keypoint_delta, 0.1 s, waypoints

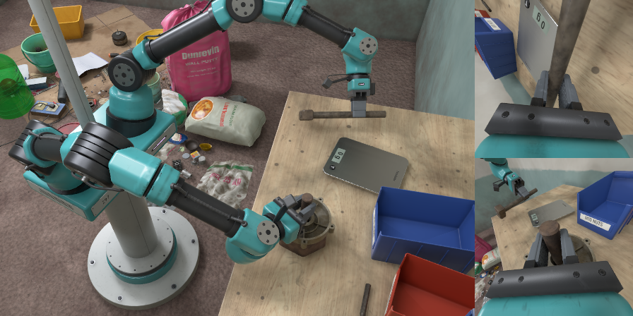R 142 878 609, 76 14 63, 64 0 -77, 24. L 352 932 992, 0 71 -71, 8 70 71, 21. Camera 1016, -2 75 66, 100 3 0

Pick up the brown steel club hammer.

R500500499515500483485500521 L487488470469475476483504507
